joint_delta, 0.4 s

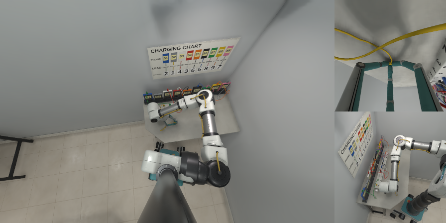R joints 85 -4 -118 108 92 -100 145, 349 -1 17, -1 -62 -79, 86 -41 31, 4, tips 0 -10 198, 7 6 198, -5 2 197. Torso joints 428. Base. Camera 38 9 1077, 35 7 -93, 20 -98 0

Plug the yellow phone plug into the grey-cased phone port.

R546494499519540519501496t500505499i497493499m501499500 T502 B500500500
